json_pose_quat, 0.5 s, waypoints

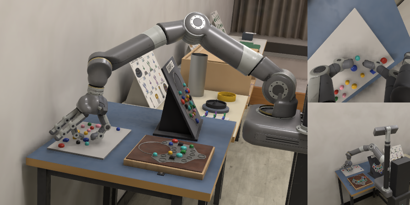R 718 271 874, 10 10 -99, 70 70 14, 25, tips 0 -26 158, 30 125 157, 0 23 160, -30 125 157. Camera 74 1777 1525, 24 -93 -29, -96 -28 8
{"arm": {"position": [0.718, 0.271, 0.874], "rotation": [0.027, 0.384, 0.921, 0.065], "gripper": 0.025, "thumb": [0.000, -0.026, 0.158], "index": [0.030, 0.125, 0.157], "middle": [0.000, 0.023, 0.160], "ring": [-0.030, 0.125, 0.157]}}

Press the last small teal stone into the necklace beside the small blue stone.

{"arm": {"position": [0.718, 0.272, 0.855], "rotation": [0.026, 0.384, 0.921, 0.062], "gripper": 0.008, "thumb": [0.000, -0.018, 0.158], "middle": [0.000, 0.013, 0.160], "ring": [-0.030, 0.124, 0.158]}}
